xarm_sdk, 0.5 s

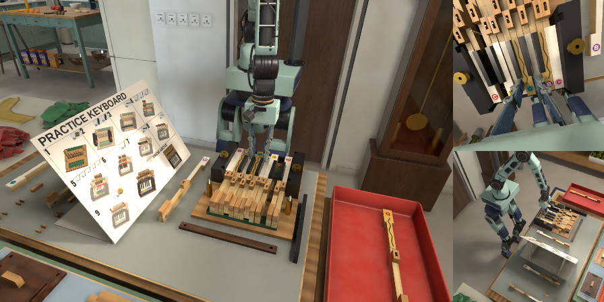R 379 119 73, 1 1 -100, 4 -100 -1, 29. Base. Camera 1150 294 579, -79 -30 -54, -35 94 0
arm.set_servo_cartesian([378.8, 119.0, 72.6, -179.5, -0.5, 2.1])
arm.set_gripper_position(176)
base.move(0.0, 0.0, 0.0)

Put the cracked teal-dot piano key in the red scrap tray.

arm.set_servo_cartesian([378.8, 118.9, 72.4, -179.5, -0.5, 2.1])
arm.set_gripper_position(49)
base.move(0.0, -0.1, 0.0)
